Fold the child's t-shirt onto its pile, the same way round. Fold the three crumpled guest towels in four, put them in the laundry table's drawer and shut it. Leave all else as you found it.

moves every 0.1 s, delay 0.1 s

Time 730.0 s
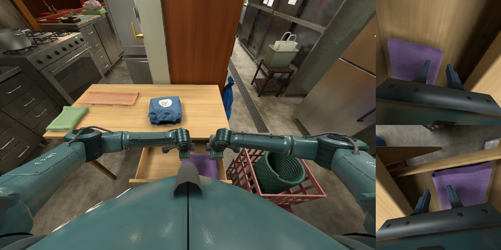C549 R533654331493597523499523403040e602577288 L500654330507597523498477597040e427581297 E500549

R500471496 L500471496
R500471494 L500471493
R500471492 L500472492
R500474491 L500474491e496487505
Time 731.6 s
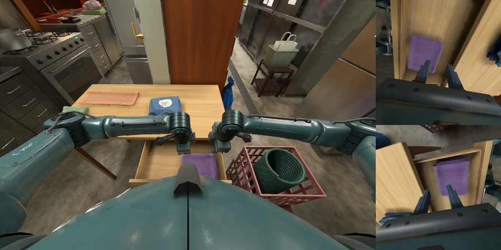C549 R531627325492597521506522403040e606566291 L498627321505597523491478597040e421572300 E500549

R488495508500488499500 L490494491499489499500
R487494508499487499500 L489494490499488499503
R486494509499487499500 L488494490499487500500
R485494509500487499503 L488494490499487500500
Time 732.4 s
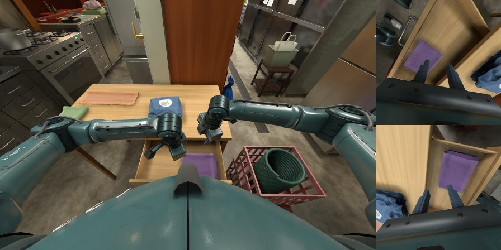C549 R518622333488598515545519413043e595563300 L488622312498598520453481586043e415574297 E500549

R481496506499484499500 L490496491499484499500
R481497505500483499500 L491497491499484499503
R480499504500483500500e483495509 L492499492499484500500e498500499
R479500503500483500503 L493500492499483501500e499496502
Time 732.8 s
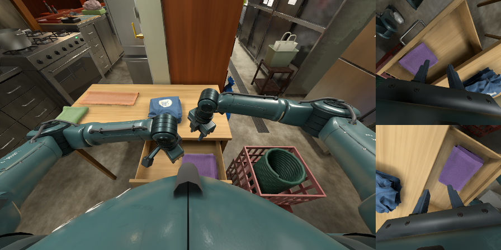C549 R510620335486598511566517427043e587561304 L484620308494598518433483572046e413575295 E500549

R479499502500483500500 L493500493500483501500e499492504
R480500501500484501500 L494500493500484501500e499490505
R479500501500484501500 L494499494500484500500e499489504
R479500501500484501500 L495500493500484500500e500490504
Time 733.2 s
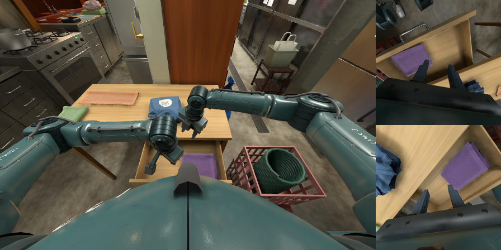C549 R501620336484598507583518446046e579560306 L481620305488598515417482553046e413571297 E500549

R479500501500484501500 L495500494501484501500e501490505
R479500502500485501500 L496500495501485501500e502489505
R480500502500485501500 L496500495500486501500e501488505
R481500501500486501500 L496500495500486501500e501489505
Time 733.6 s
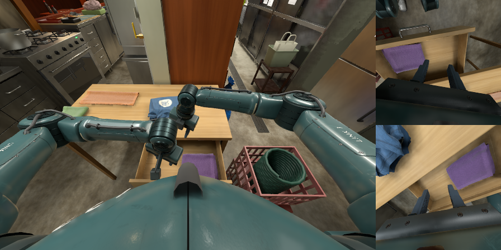C549 R491620337482598503593518468046e570561308 L479620302484598514407481531046e413567299 E500549

R481500500500487501500 L497500497500487501500e502495503
R482499500500488501500 L498500497500488500503e502495502
R484500500500489501500 L499500497500489500500
R485500500501489501500 L499500498500490500500
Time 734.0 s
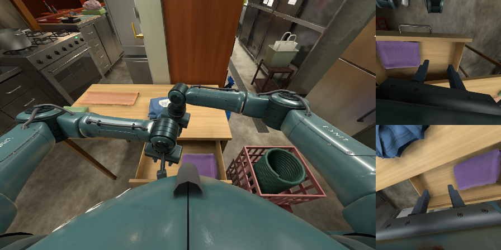C549 R483620336480598498597519487046e562561308 L478620301481598510403480512049e414564300 E500549

R486500500501490501500 L500500498500491501500e502499502
R488500501500492501500 L499500499501492501500e503495503
R493500500 L500500499501495500500
R498500500500499500500
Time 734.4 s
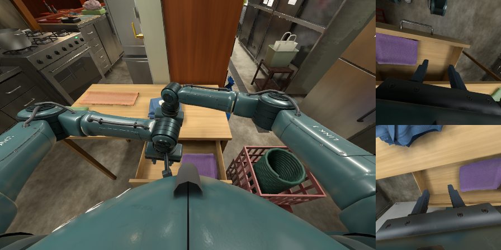C549 R477620337479598496598521500046e557561308 L478620300479597509402479499049e415563301 E500549

R500500500
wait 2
B500501500
B500504500
B500507500
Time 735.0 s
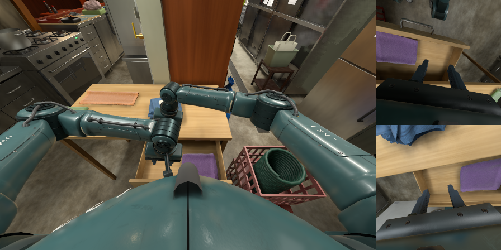C549 R477620337480598496598521501046e556561308 L478620300479597508402479499049e414564301 E500549

B501509500
B501512500
B501515500
B500517500
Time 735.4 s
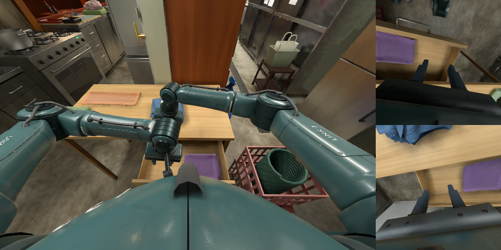C549 R477620337479598496598521501046e556561308 L478620300479597508402479499049e413564301 E500549

B501519500
B501522500
B501524500
B501526500
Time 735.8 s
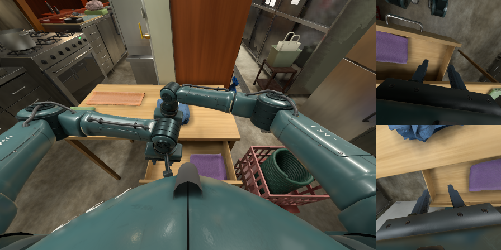C549 R477620337480598496598521501046e555561308 L478620300479597508402479499049e413564301 E500549

B501528501
B501530501
B502532500
B502533500
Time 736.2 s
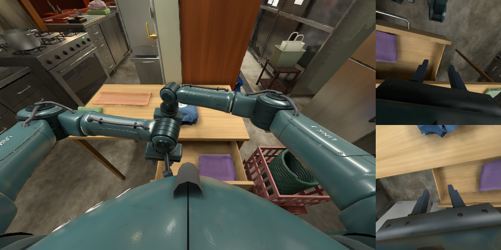C549 R477620337480598496598520501046e555561309 L478620300479597508402479499049e413564301 E500549

B501534500
B501536500
B502537500
B502538500
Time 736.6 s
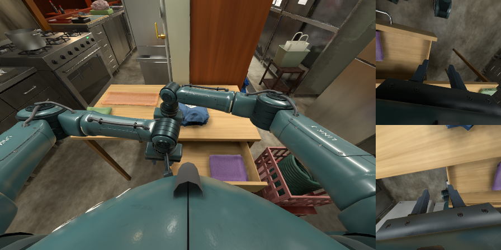C549 R477620337480598496598520501046e555561309 L478620300479597509402479499049e412564301 E500549

B502538500
B502538500
B502538501
B501539501
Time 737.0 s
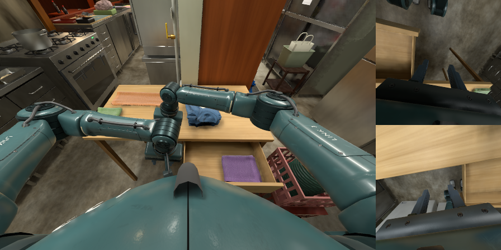C549 R477620337480598496598520501046e555561309 L478620300479597508402479499049e412564301 E500549

B501539500
B502539500
B502538500
B502537500
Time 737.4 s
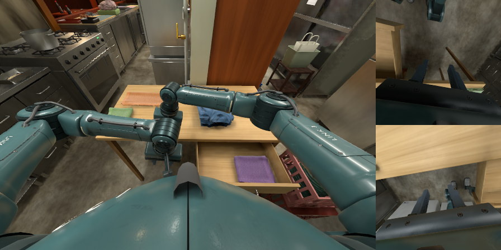C549 R477620337480598496598520501046e555561309 L478620300479597508402479499049e412564301 E500549

B502537500
B502536500
B501534500
B501532501
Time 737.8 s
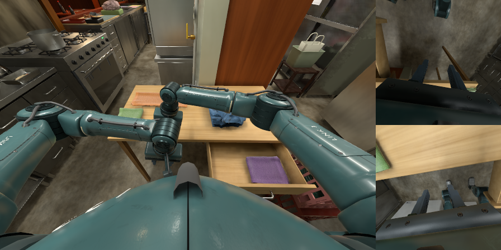C549 R477620337480598496598520501046e555561308 L478620300479598508402480499049e413564301 E500549

B501531501
B501530500
B501528500
B502525500
